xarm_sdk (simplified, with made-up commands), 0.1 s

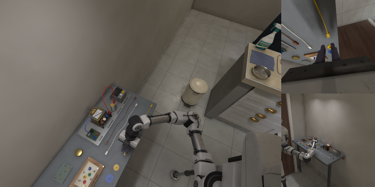R 666 -34 64, 6 50 -87, -99 11 -1, 18. Base. Camera 575 115 960, 15 -53 -84, -92 -38 7
arm.set_servo_cartesian([665.6, -33.7, 64.4, -179.5, 30.0, -96.2])
arm.set_gripper_position(140)
base.move(0.0, 0.0, 0.0)

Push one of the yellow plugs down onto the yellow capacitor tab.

arm.set_servo_cartesian([664.6, -33.7, 57.4, -179.4, 29.8, -96.0])
